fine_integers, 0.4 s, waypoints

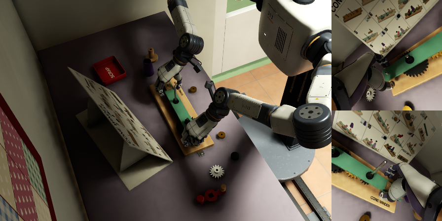R 525 -95 63, 0 0 -100, 100 -1 0, 54, tips 15 12 124, 24 81 125, 6 81 126, -10 40 66, -22 39 60. L 527 156 54, 0 0 -100, -100 1 0, 55, tips 15 -12 125, 24 -81 125, 6 -82 126, -10 -40 65, -22 -39 60. Base. Camera 866 853 1252, -19 -57 -80, -92 39 -6
52550,-9465,6339,-22296,-22118,90,5403,1540,1232,12427,2411,8149,12514,589,8122,12568,-975,3991,6607,-2152,3900,5961,52695,15572,5401,-22117,22290,-10,5453,1512,-1199,12466,2380,-8118,12550,640,-8186,12558,-1030,-4033,6549,-2172,-3901,5950,0,0,0

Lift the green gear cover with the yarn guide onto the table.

52552,-9466,5339,-22265,-22172,80,5169,1544,1487,12428,2409,7896,12513,589,7871,12516,-979,3984,6610,-2085,3978,5919,52697,15571,5401,-22136,22268,-31,5242,1516,-1403,12466,2379,-7873,12549,641,-7926,12557,-1032,-4034,6564,-2146,-3903,5953,1,4,-1
